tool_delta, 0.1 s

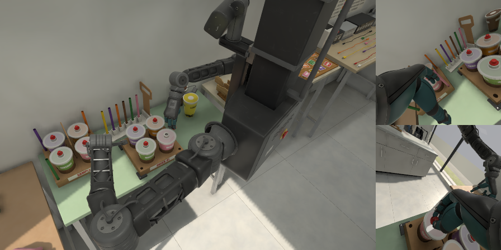R -15 949 855, -1 100 -5, -28 -5 -96, 5, tips 15 35 124, 24 56 126, 7 53 124, -10 43 56. L -296 928 657, 0 100 0, 48 0 -88, 89, tips 14 5 124, 24 -98 126, 6 -99 125, -10 -40 66. Base. Camera 1151, 4 74 67, 100 -6 0

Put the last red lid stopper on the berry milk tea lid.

R476524500499499500495t502510497i499493497m500499500r500500500 L500500500500500500500t500500500m500500500r500499499 B500500500
